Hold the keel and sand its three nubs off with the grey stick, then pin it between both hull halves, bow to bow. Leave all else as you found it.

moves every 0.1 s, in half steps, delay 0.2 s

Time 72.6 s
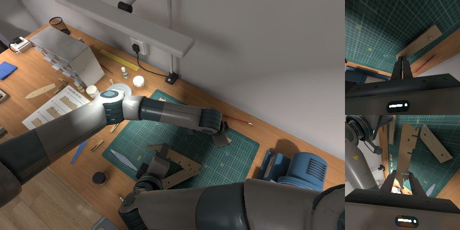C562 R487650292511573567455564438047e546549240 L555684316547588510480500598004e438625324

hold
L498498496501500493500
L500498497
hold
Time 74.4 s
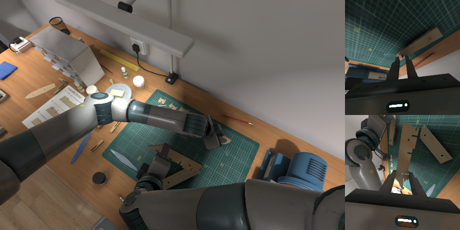C562 R489651292512573567454564438047e549550239 L553680316558581511480500598020e431627326

R637514468499536530500 L476484524503504500500e472494513
R652514469499544537500e640552345 L472490529503504500500
R658512471499552540500e634556333 L468492528504506498500
R654508476501558544500e612550339 L465492528504506498500
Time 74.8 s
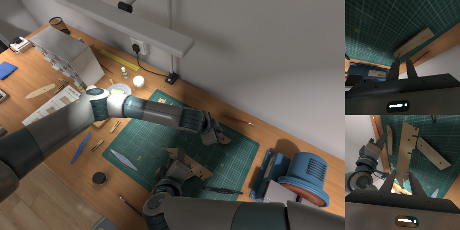C562 R503653289512575565440558445047e561552228 L551677319558581511481500598020e428625328

R649506482501562544500e584532358 L463494527504506498500
R641502489501566547500 L462492526502506497500
R633500496501570547500 L460494525502506497500
R625498499502574550500 L459494523504506495500
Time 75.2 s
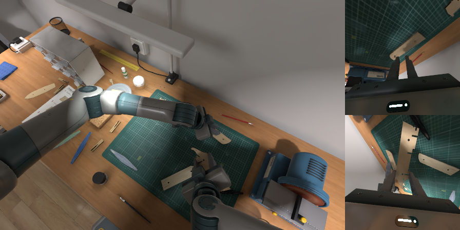C562 R530655285514578561413538470047e582561199 L545676324559580511485497599020e420624331

R616496505503576548500 L460494519505508497500
R608496509503578548500 L458494518
R600496512503578545500 L458494515504506498500
R590498515503580545500e505518484 L459496513504506498500
